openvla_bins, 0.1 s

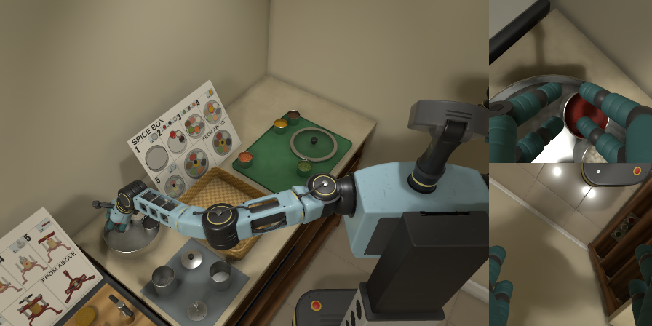R 736 -62 1269, 1 67 74, -100 1 0, 112, tips 19 -66 131, 19 66 131, -19 66 131, -19 -66 131. L -432 191 1287, -51 46 73, -7 -87 50, 14, tips 19 15 131, 19 -15 131, -19 -14 131, -19 14 131. Base. Camera 1986, 0 -67 -74

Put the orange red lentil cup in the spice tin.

128 128 128 128 128 128 255 128 128 128 128 128 128 128 128 128 128 128 128 143 120 130 128 132 133 33 128 128 128 128 128 128 128 128 128 128 128 128 128 128 128
